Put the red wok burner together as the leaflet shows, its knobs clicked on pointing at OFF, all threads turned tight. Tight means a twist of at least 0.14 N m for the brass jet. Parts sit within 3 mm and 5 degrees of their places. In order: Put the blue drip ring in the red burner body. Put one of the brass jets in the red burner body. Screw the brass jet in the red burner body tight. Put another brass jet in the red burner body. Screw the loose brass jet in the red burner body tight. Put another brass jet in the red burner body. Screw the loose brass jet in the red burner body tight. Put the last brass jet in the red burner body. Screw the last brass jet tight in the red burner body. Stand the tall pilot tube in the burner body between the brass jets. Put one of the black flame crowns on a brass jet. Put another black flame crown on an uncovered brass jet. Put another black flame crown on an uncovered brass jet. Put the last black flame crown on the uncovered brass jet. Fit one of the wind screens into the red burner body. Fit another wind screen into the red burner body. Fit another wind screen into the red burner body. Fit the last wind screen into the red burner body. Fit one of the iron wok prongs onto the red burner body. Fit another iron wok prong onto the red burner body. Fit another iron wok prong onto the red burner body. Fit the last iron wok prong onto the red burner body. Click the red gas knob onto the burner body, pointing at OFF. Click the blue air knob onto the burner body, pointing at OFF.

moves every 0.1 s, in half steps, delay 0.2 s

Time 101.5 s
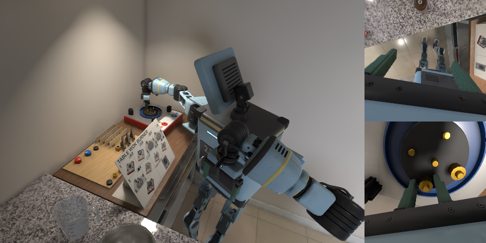C533 R451712618500600500532500405034e514651575 L545637366500600501435499576110e607606326

R500500500502386499500e500500500
R500500500502388499500
R500500500500386500500
R500500500500386500500e500500500
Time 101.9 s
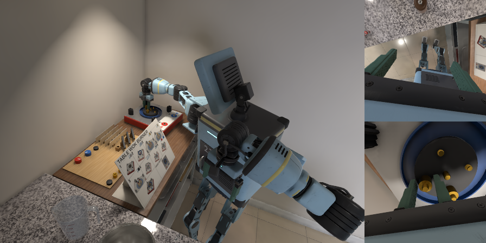C533 R451712618500600500593500462034e514651575 L545637366500600501435499576110e607606326

R500500500500386500500
R500500500500388500500
R500500500502388499500e498502501
R500500500502386499500
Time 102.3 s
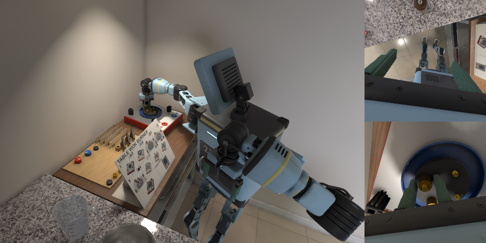C533 R451712618500600500589500545034e514650575 L545637366500600501435499576110e607606326

R500500500500386500500
R501500502500386500500e503500501
R500500500500388500500
R500500500500388500500
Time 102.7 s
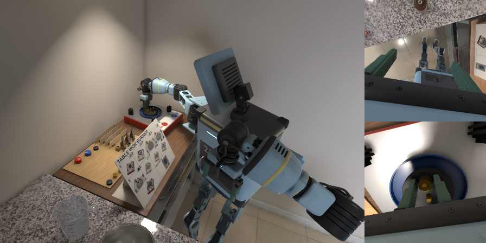C533 R451712618500600500523500597034e514650575 L545637366500600501435499576110e607606326

R500500500500388500500e500502500
R500500500502386499500
R500500500502388499500
R500500500499388498500e496502498
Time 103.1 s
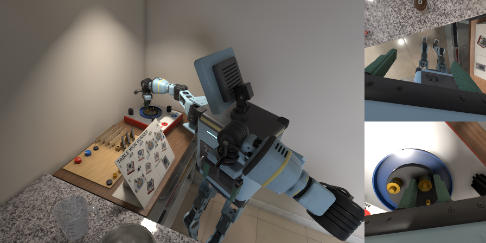C533 R451712618500600500442500582034e514650576 L545637366500600501435499576110e607606326

R500500500499394498500
R500500500500434500500
R500500500500476500500
hold
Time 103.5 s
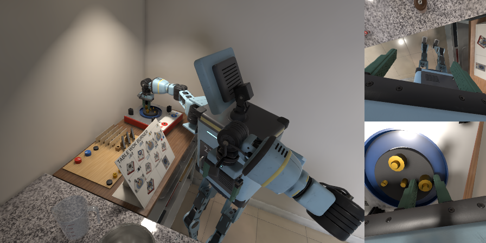C533 R451712618500600500403500525034e514650575 L545637366500600501435499576110e607606326

hold
R500500500500502500482
hold
hold
hold
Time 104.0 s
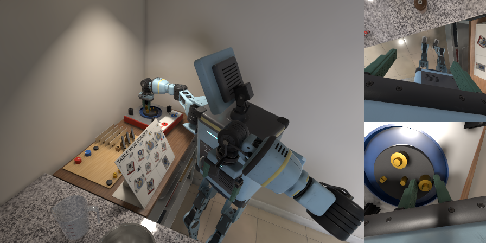C533 R451712618500600500403500523026e514650575 L545637366500600501435499576110e607606326

R500500500500508500500
R500500500500548500491
R500500500500590500500e502504499
R500500500501610502500
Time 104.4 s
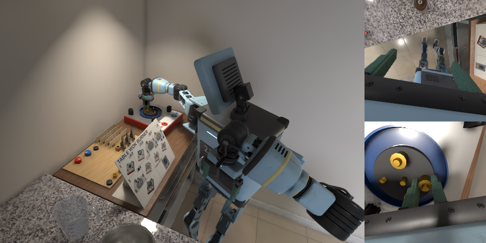C533 R451712618500600500405500530024e514649575 L545637366500600501435499576110e607606326

R500500500501614502500
R500500500500614500500e497502499
R500500500501614502500
R498500501501614502500
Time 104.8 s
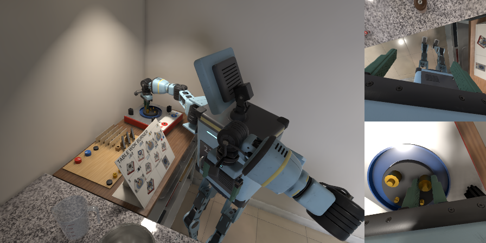C533 R451712618500600500457500590024e514650575 L545637366500600501435499576110e607606326

R498500501500616500500e501504497
R498500501501616502500
R498500501499614503500
R499500503501614502500e500502500
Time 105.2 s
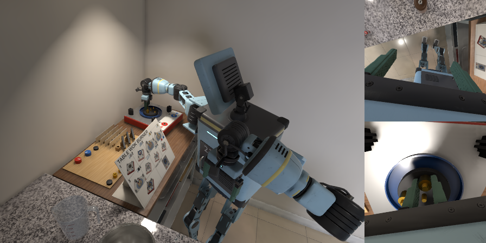C533 R451712618500600500541500591024e514650575 L545637366500600501435499576110e607605326

R499500503500614500500
R499500503499616503500
R499500503501614502500e503504501
R499500503500614500500
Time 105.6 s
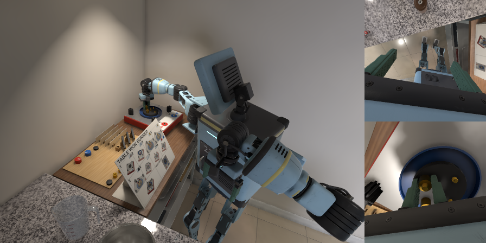C533 R451712618501600500596500528024e514650575 L545637366500600501435499576110e607606326

R501500502501614502500
R501500502501616502500e506504501
R501500502500616500500
R501500502500614500500
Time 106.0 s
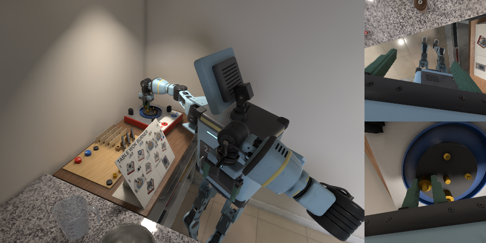C533 R451712618500600500583500445024e514651575 L545637366500600501435499576110e607606326

R501500502501614502500e503504501
R501500502501614502500
R501500502499608503500
R501500502500568500500
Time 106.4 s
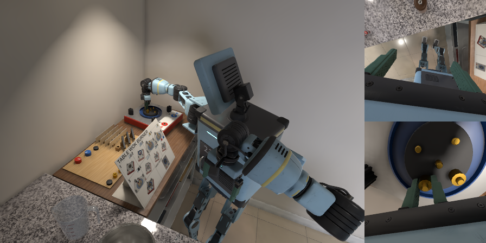C533 R451712618500600500512500401024e514651575 L545637366500600501435499576110e607606325

R501500502500522500500
hold
R501500502500500500500
R501500502500500500510
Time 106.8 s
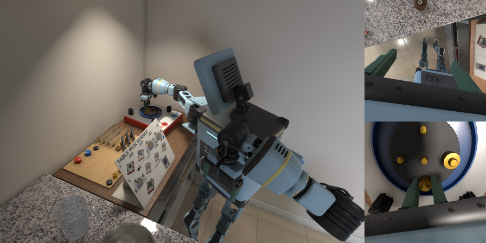C533 R451712618500600500471500404024e514651575 L545637366500600501435499576110e607606325

hold
hold
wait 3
R499500498500492500500
R499500498500452500500e502506499
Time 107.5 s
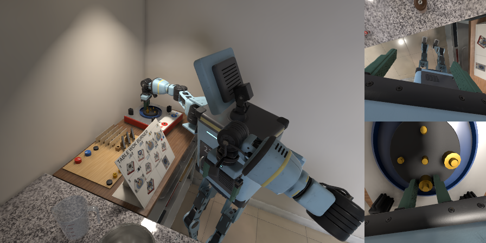C533 R451712619500600500471500404034e514651575 L545637366500600501435499576110e607606326

R500500500500410500500
R500500500500390500500
R500500500502386499500e498502501
R500500500502388499500
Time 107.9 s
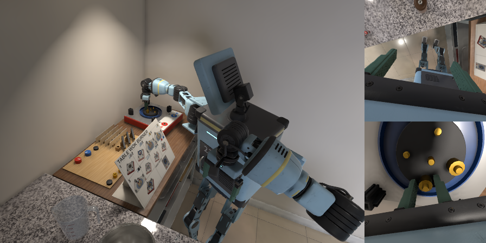C533 R451712618500600500517500401034e514651575 L545637366500600501435499576110e607606325

R499500498500388500500
R500500500500386500500
R500500500502386499500e498500501
R500500500502388499500
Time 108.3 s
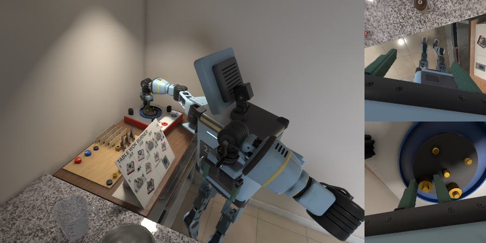C533 R451712618500600500585500448034e514650575 L545637366500600501435499576110e607606326

R500500500500388500500
R500500500500386500500e500502500
R500500500500386500500
R500500500500388500500
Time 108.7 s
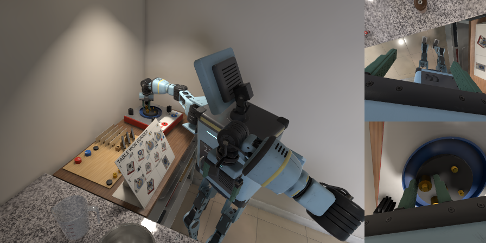C533 R451712618500600500595500531034e514650575 L545637366500600501435499576110e607606325

R500500500502388499500e503500501
R500500500502386499500
R500500500500388500500
R500500500500388500500e500502500
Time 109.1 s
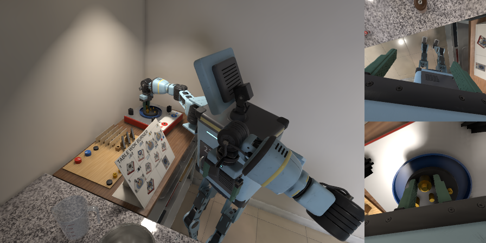C533 R451712618500600500539500592034e514650576 L545637366500600501435499576110e607605326

R500500500500386500500
R500500500500386500500
R500500500502386499500e498500501
R500500500502386499500
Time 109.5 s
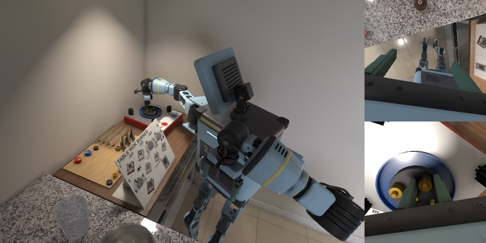C533 R451712618500600500456500590034e514650576 L545637366500600501435499576110e607606326

R500500500500396500500
R500500500500436500500
R500500500500478500500
R500500500500496500500
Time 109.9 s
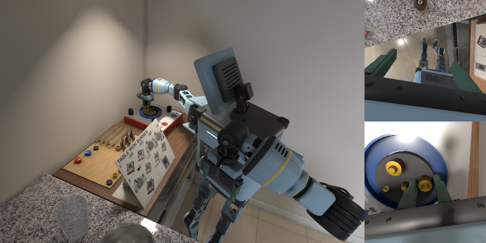C533 R451712618499600500405500533034e514649576 L545637366500600501435499576110e607606326

hold
R500500500500500500482
hold
hold
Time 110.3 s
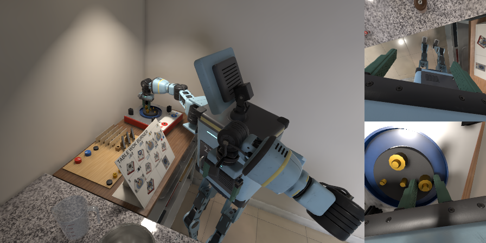C533 R451712618500600500404500528029e514649576 L545637366500600501435499576110e607606326

hold
R500500500500508500500
R500500500500548500491e502508499
R500500500500590500500
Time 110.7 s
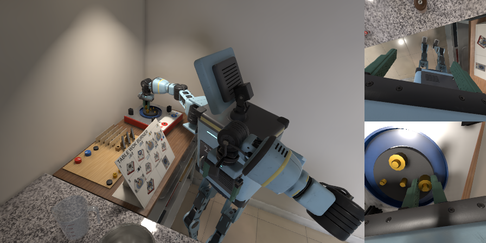C533 R451712618500600500405500530024e514649576 L545637366500600501435499576110e607606326

R500500500500608500500
R500500500500612500500e499502498
R500500500498614501500
R500500500498614501500
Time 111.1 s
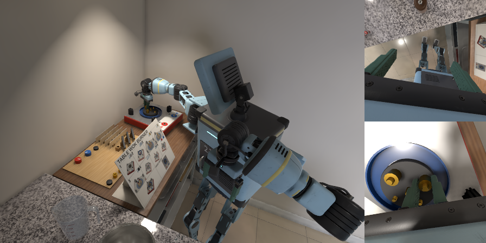C533 R451712618500600500451500587024e514650575 L545637366500600501435499576110e607606326

R500500500500612500500e500502500
R498500501500612500500
R498500501499614503500
R498500501501614502500e502504499
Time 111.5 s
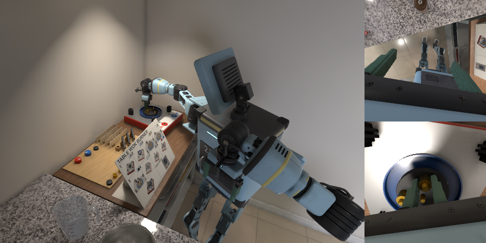C533 R451712618501600500534500594024e514650575 L545637366500600501435499576110e607605326

R499500503500612500500
R499500503498612501500
R499500503501612502500e503502501
R499500503501612502500
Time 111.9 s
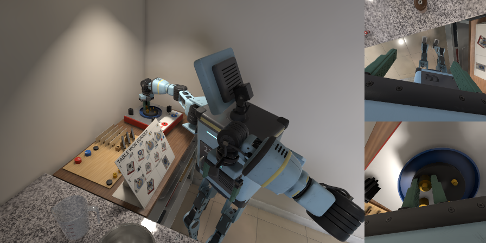C533 R451712618500600500593500536024e514650575 L545637366500600501435499576110e607606325

R499500503501614502500
R499500503501614502500e504504499
R501500502501614502500
R501500502501612502500
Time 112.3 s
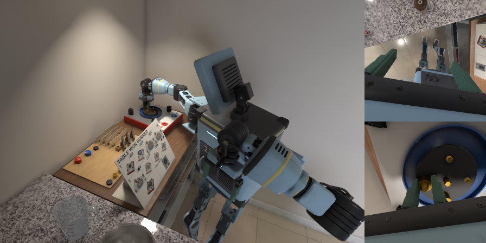C533 R451712618501600500588499453024e514651575 L545637366500600501435499576110e607606326

R501500502499612503500e501504502
R501500502501614502500
R501500502501614502500
R501500502500604500500e503506498
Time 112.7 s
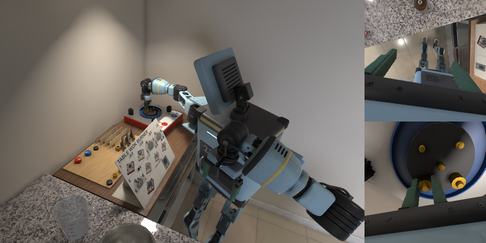C533 R451712618500600500522500403024e514651575 L545637366500600501435499576110e607606325

R501500502500566500500
hold
R501500502500504500500
hold
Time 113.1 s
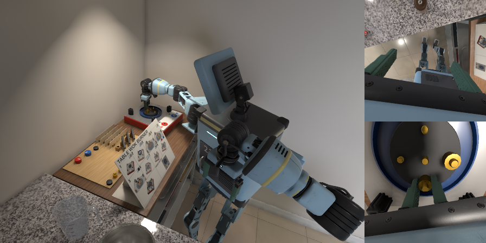C533 R451712618500600500472500404024e514652575 L545637366500600501435499576110e607606326

R501500502500500500510
hold
hold
hold
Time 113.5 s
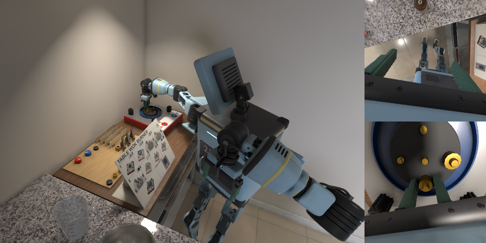C533 R451712619500600500472500404034e514652575 L545637366500600501435499576110e607606326

R499500498500490500500
R499500498500452500500
R500500500500410500500
R500500500500392500500e500500500
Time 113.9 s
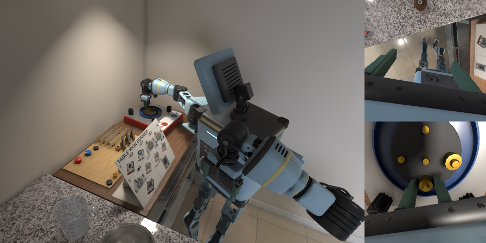C533 R451712618500600500487500401034e514652575 L545637366500600501435499576110e607606326

R500500500500386500500
R500500500500386500500
R500500500502386499500e500500500
R500500500502388499500
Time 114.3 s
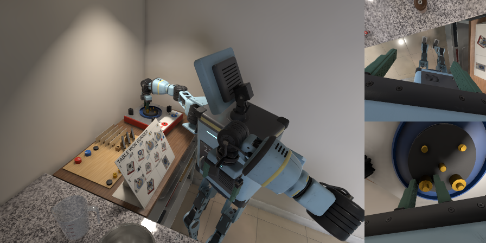C533 R451712618500600499566500424034e514651575 L545637366500600501435499576110e607606326

R500500500500386500500
R500500500500388500500e503500501
R500500500500388500500
R500500500500386500500
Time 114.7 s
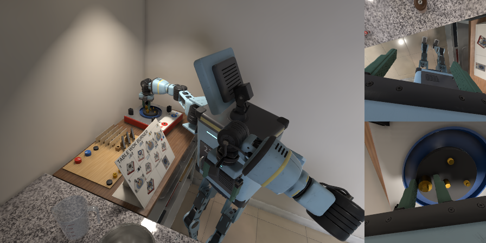C533 R451712618500600500600500500034e514651575 L545637366500600501435499576110e607606326

R500500500502386499500e500500500
R500500500502386499500
R500500500500388500500
R500500500500388500500e500502500
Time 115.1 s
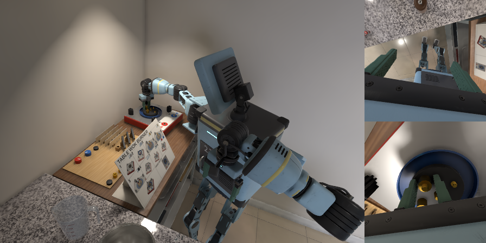C533 R451712618500600500566500576034e514650575 L545637366500600501435499576110e607606326

R500500500500386500500
R500500500500386500500
R500500500500386500500e501500502
R500500500502388499500
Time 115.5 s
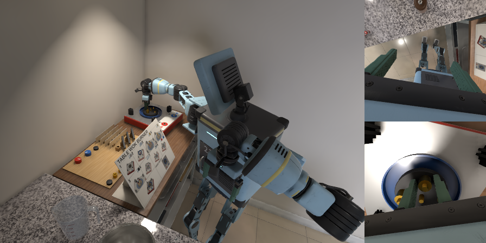C533 R451712618500600500486500599034e514650575 L545637366500600501435499576110e607606325

R500500500502388499500
R500500500501386497500e496502498
R500500500499394498500
R500500500500434500500
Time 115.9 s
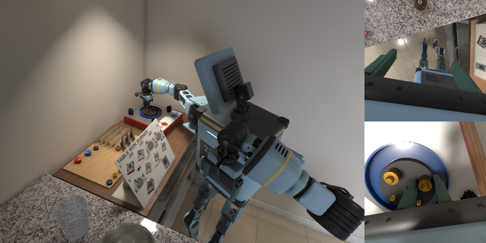C533 R451712618500600500416500554034e514650575 L545637366500600501435499576110e607606326

hold
hold
hold
hold
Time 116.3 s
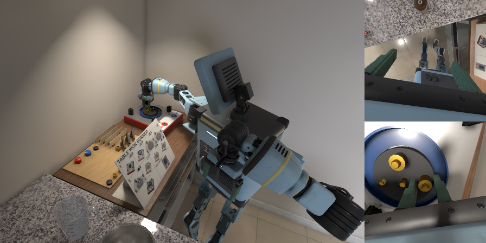C533 R451712618500600500404500528034e514650576 L545637366500600501435499576110e607606326

hold
R500500500500500500482
hold
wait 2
R500500500500526500500
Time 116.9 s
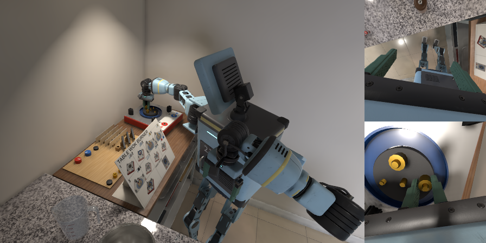C533 R451712618500600500404500528024e514650576 L545637366500600501435499576110e607606326

R500500500498570501492
R500500500498600501500e500506500
R500500500500612500500
R500500500500614500500
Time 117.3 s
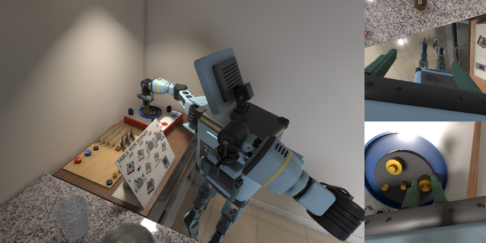C533 R451712618500600500419500559024e514650575 L545637366500600501435499576110e607606326

R500500500499612503500e503504501
R500500500499612503500
R498500501498612501500
R498500501500614500500e499502498
